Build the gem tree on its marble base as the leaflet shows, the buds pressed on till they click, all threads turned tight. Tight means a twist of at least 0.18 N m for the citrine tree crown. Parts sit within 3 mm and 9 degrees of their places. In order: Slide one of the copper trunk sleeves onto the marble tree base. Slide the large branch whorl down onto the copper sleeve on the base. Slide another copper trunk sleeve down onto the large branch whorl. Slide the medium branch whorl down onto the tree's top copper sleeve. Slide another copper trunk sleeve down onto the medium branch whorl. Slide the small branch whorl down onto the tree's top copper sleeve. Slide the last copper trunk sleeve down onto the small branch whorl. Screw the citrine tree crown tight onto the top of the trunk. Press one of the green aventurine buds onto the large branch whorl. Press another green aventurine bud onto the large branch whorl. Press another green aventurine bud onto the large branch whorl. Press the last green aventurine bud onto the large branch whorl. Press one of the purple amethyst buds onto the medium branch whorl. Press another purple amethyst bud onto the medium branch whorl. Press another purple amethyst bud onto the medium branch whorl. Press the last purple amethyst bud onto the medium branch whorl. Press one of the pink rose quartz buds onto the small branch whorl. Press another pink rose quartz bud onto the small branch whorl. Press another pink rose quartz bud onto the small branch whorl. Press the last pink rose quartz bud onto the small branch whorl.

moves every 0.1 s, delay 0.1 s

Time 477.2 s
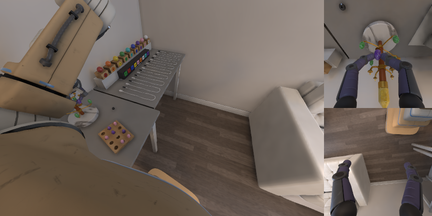C551 R621570245500600500415500553126t500426646i500574647e612486191 L387604348465593514463500407011t500513645i500485646e456509332 E532550

hold
Lt500491497i500514495
Lt500489496i500517493
Lt500488495i500519492
L499501499t500483492i500525488
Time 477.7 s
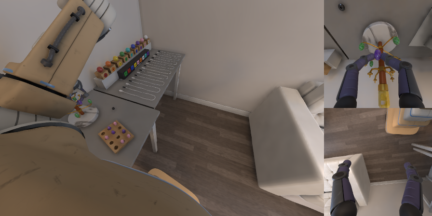C551 R621570245500600500415500553126t500426646i500574647e612487191 L387605348465593514463500407011t500513645i500486646e456510332 E532550

L499505499t500474485i500537477
L499509499t500472483i500540473
hold
Li500541473
L500502499
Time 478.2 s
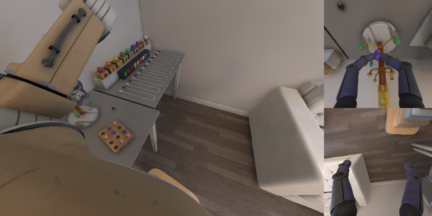C551 R621570245500600500415500553126t500426646i500574647e612487192 L386605348465592514463500407009t500512644i500486645e456511333 E532550

L500497499
L500497499
L500497499
Lt500475486i500538476
Lt500474485i500539475
Lt500479489i500532482
Lt500492497i500512496
Lt500501500i500499500
